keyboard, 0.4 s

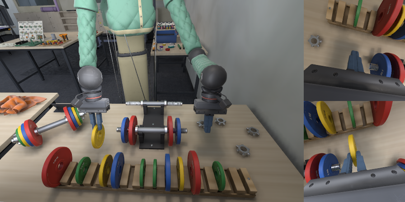R -245 433 411, -2 94 -34, -100 0 5, 13. L 208 434 386, -2 94 -34, -100 0 5, 0. Base. Camera 1365, -2 59 80, 100 3 0

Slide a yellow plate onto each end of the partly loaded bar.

R> d7 f3 w8 x13 L> f1 w11 q2 z40
